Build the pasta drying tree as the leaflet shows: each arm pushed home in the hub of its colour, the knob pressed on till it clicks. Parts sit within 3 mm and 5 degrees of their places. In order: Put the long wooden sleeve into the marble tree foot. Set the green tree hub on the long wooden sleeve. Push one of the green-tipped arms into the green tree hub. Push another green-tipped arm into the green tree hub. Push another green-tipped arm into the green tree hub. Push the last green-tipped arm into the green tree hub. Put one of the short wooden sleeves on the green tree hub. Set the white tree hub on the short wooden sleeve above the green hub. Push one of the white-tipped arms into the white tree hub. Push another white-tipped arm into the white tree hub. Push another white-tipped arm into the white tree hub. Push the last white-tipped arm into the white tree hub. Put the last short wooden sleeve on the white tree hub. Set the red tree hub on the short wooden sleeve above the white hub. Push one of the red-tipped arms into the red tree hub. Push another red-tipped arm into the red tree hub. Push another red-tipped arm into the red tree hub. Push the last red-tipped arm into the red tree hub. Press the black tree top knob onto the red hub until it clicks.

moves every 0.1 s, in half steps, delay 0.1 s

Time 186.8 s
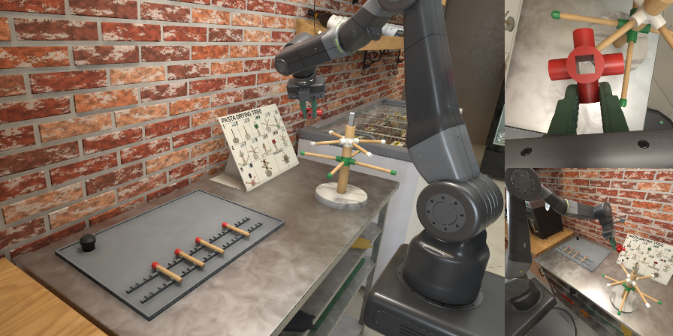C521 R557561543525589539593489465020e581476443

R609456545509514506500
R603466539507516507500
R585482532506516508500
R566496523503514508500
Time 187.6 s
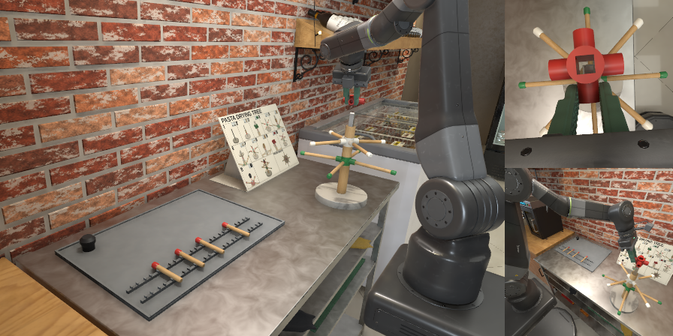C521 R588554556523589540586500449020e591475446

R500498497
hold
R500500497
R500512497
R500524497
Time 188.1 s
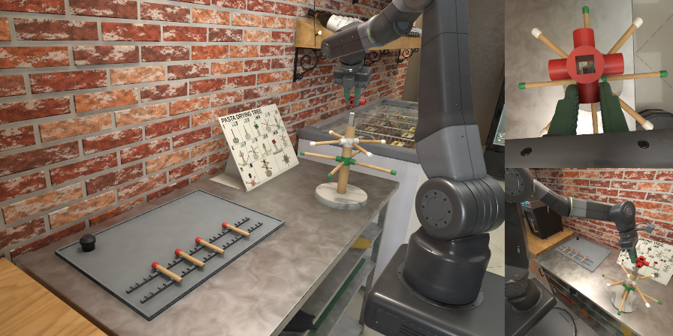C521 R589555556523589539586500448020e591476447

R500528497
R500528497
R501530494
R499532496
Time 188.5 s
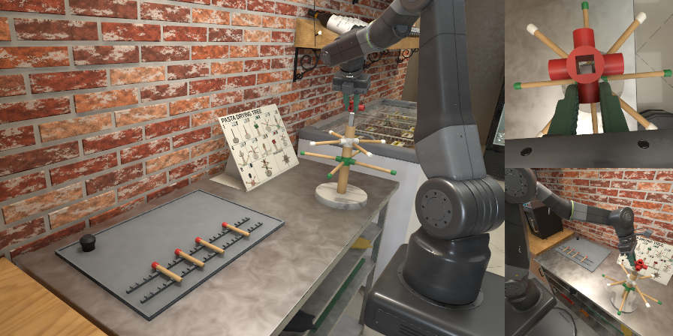C521 R588561556523589539586500448020e590476449

R502550499
R502548499
R503536498
R503524498
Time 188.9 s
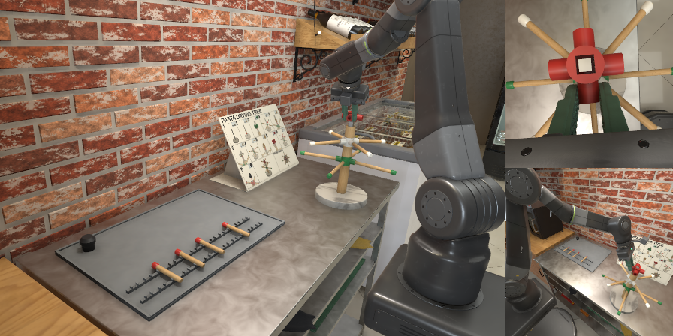C521 R588569556523589539586500448020e589478451

hold
R503502498
R503500498500500500500
hold
R502500499500500500516
hold
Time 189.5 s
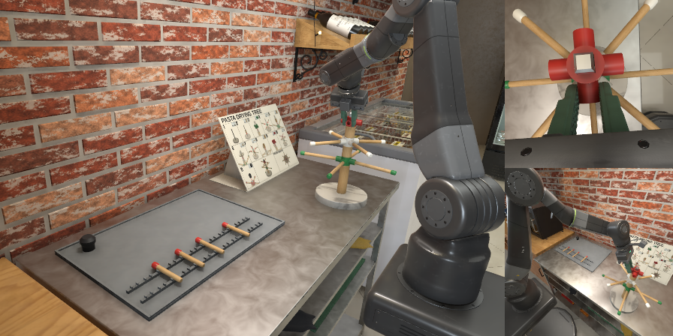C521 R588573556523589539586500449020e589478453

hold
hold
hold
hold
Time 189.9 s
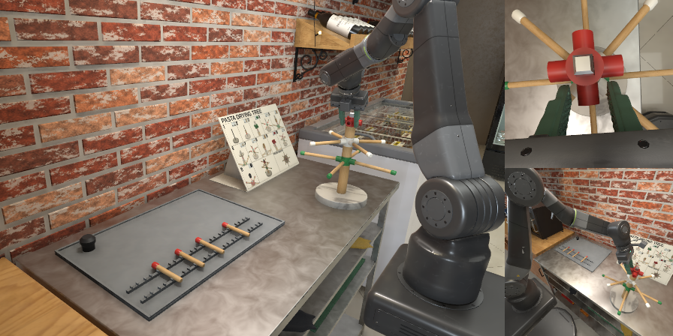C521 R589573556523589539586500449036e589478453

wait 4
R498498494
R497498492
hold
hold
